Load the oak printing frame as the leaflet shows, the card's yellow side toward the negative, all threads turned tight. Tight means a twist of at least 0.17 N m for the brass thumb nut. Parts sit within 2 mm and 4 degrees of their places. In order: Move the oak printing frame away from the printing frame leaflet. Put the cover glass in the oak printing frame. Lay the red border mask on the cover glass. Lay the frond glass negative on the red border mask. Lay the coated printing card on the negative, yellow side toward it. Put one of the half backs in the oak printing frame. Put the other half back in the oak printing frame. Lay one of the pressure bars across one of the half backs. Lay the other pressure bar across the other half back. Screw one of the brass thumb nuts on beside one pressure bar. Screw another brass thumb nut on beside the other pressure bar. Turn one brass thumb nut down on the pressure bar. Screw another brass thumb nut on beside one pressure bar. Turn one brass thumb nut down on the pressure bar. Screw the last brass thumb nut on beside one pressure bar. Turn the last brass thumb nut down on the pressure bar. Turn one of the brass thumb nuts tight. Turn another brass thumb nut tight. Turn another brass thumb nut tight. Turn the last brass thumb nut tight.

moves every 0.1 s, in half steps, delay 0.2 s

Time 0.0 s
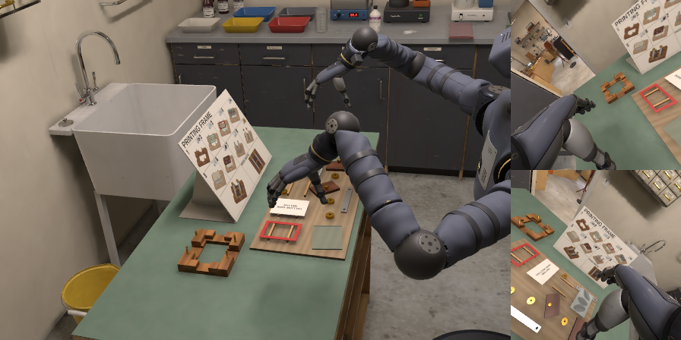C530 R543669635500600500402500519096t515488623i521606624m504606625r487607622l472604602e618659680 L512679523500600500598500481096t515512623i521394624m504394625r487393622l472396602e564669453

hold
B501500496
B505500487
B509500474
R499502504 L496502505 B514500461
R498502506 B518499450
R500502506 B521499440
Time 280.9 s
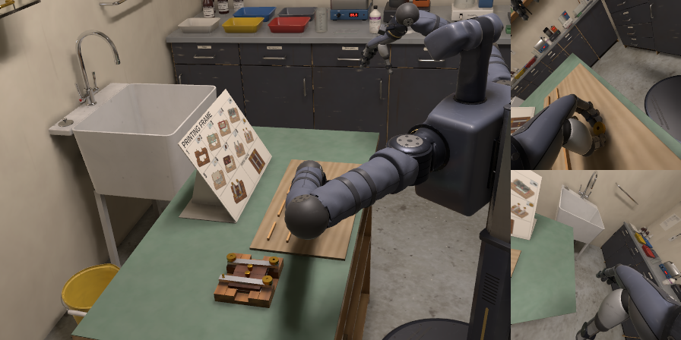C530 R592669707500600500434500576096t515488623i521606624m504606625r487607622l472604602e679659696 L537736588500600500456500410018t516470624i524436625m506438625r490460565l479461558e515670491

Lt500491498r500500497
Lr500500497l500500498
Lt500490498r500500497l500500498
L500490500t500489497i500504499l500500498
L500472500i500505499r500499498l500499498
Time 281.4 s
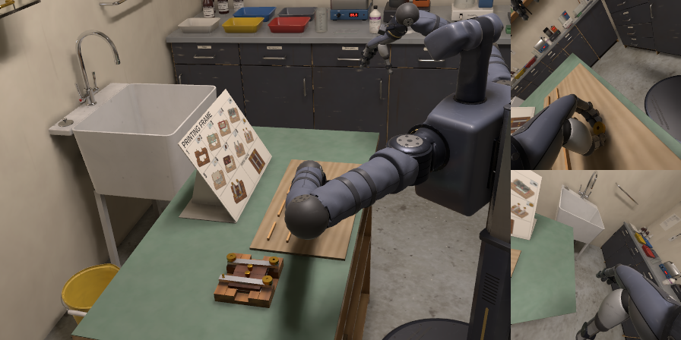C530 R592669707500600500434500576096t515488623i521606624m504606625r487607622l472604602e679659696 L537736588500600500456500410018t516470624i523436625m506438625r490460560l479460554e515669491

L500458500r500499498
L499452498500498500500m500507497l500499499
L488454490500488500500t500489497r499499499l500499499
L472460482500474500500i499505498
L447474466500454500500t500488496r500499499e555516445
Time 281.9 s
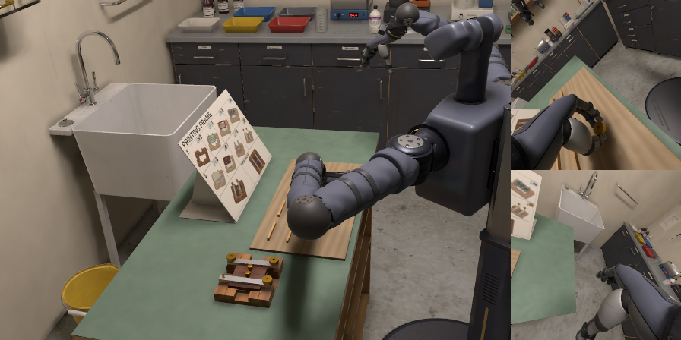C530 R592669707500600500434500576096t515488623i521606624m504606625r487607622l472604602e679659696 L537728588500600500456500410018t516469624i524436625m506438625r490459557l478459551e516669489

L421488449500430500500r500498499e578528430
L406496436500414500500
L401500431500410500500m500508497
L404502429498408499500t500487497
L405500430498406499500e547512474
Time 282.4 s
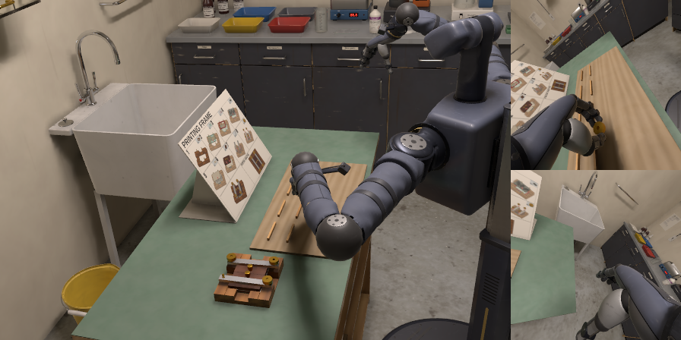C530 R592669707500600500434500576096t515488623i521606624m504606625r487607622l472604602e679659696 L520722577500600501506501400017t516469624i524436625m506438625r490457556l478458551e532674474

L410500429498406501500e529514487
L414500428499406502500e517510492
L418500429499406502500e497502503
L421500428498406501500e483502508
L427500428498406501500e470496517
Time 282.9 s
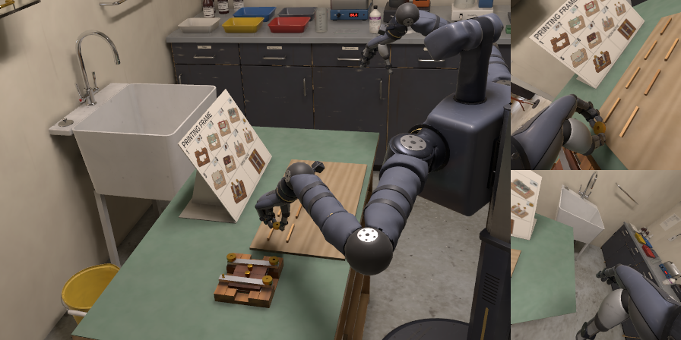C530 R592669707500600500434500576096t515488623i521606624m504606625r487607622l472604602e679659696 L495722558501600501580500440017t516470624i524436625m506438625r490457556l478458551e544677468

L429500426498406501500e464492519
L433500427498406501500e456488523
L438498426498406501500e453490528
L443500428498408499500
L449500430498410499500
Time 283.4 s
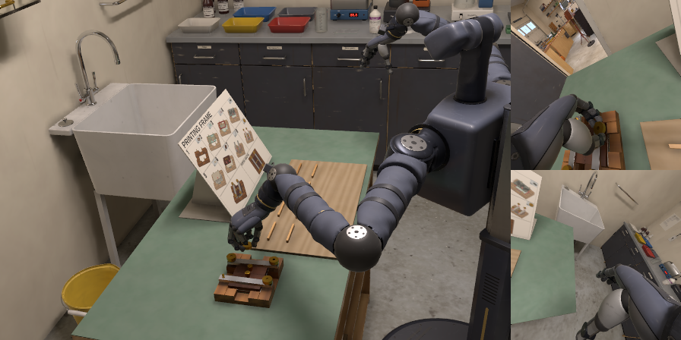C530 R592669707500600500434500576096t515488623i521606624m504606625r487607622l472604602e679659696 L476722538500600501597500524017t516469624i524436625m506438625r490457556l478458551e537676471

L459500439496424499500
L469500456496444499500
L480502474498466499500
L491504487498484501500
L497504495498494501500
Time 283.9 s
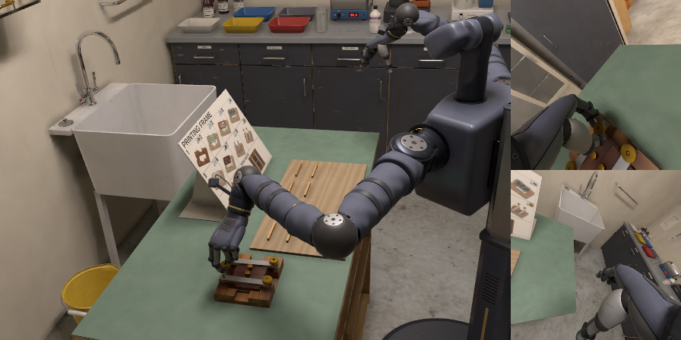C530 R592669707500600500434500576096t515488623i521606624m504606625r487607622l472604602e679659696 L463722521500600501556499583017t516469624i524436625m506438625r490457556l478458551e527673478

L500502500500498500500
hold
hold
hold
hold
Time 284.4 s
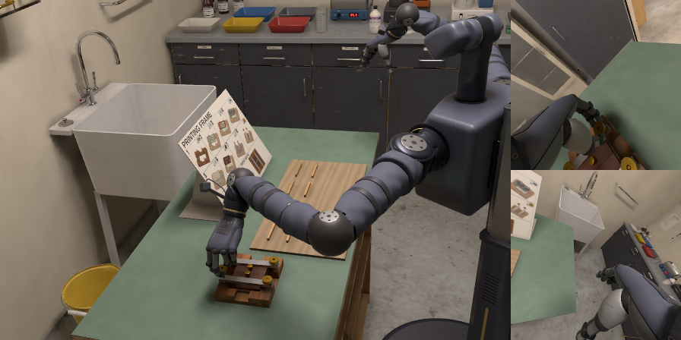C530 R592669707500600500434500576096t515488623i521606624m504606625r487607622l472604602e679659696 L462723520500600500549500587017t516469624i524436625m506438625r490457556l478458551e526672479

L496504493
L494510486
L495512488
L497512495t500487496i499504499m499509496
L500512500
L502512501
hold
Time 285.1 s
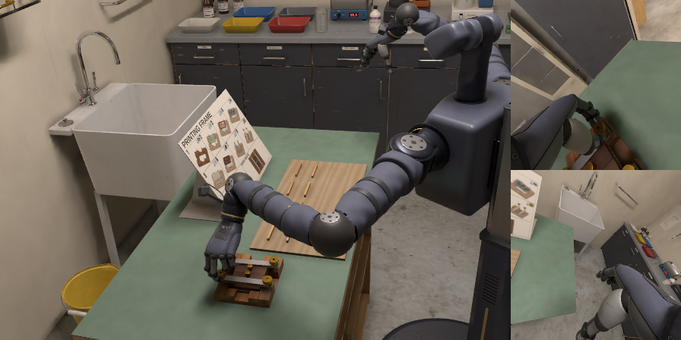C530 R592669707500600500434500576096t515488623i521606624m504606625r487607622l472604602e679659696 L461726517500600500549500587017t516469624i524436625m506438625r490457556l478458551e526672479

L500506500
hold
L500504500
hold
hold
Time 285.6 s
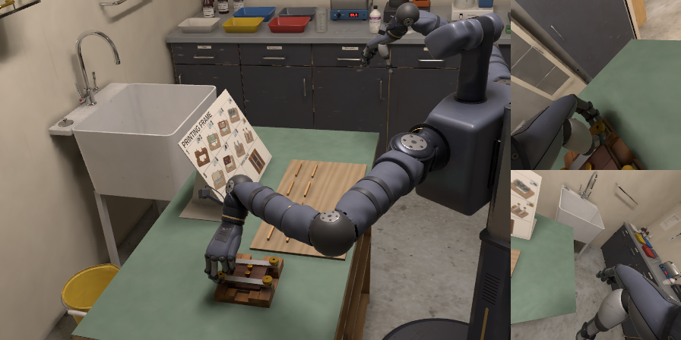C530 R593669707500600500434500576096t515488623i521606624m504606625r487607622l472604602e679659696 L461727517500600500549500587017t516469624i524436625m506438625r490457556l478458551e526672479

L500504500500546500500e537518473
L500504500500594500500
L502504499500614500500
L502504499500614500500e588516452
L504504499500610500500t497489497i499507499e575498463
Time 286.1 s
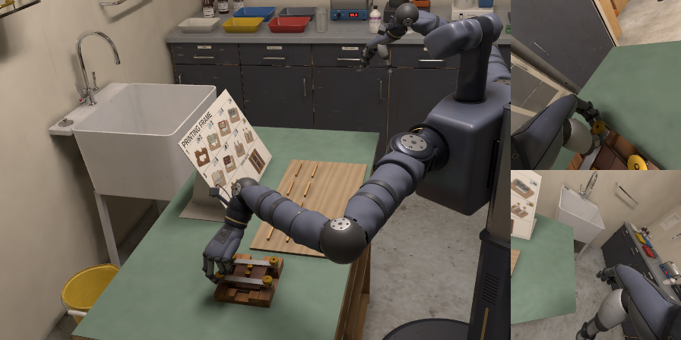C530 R592669707500600500434500576096t515488623i521606624m504606625r487607622l472604602e679659696 L461727517500600500575500566017t516468624i524435625m506438625r490457556l478458551e534675473

L504504499500604500500e554454471
Re500502500 L502504499501592502500e527428485
Re500502500 L502502499501578502500e510440494
L502500499502572501500
L501502498500572500500
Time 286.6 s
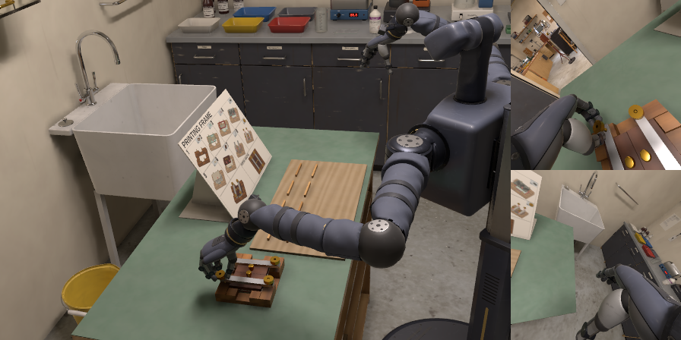C530 R592669707500600500434500576096t515488623i521606624m504606625r487607622l472604602e679659696 L461727518501600500597499475017t516467624i524435626m505437625r490457556l478458551e549668465

L501504498500574500500
L501502498502574501500e471538513
L501502498502582501500
L501502498500596500500
L500504500498606499500
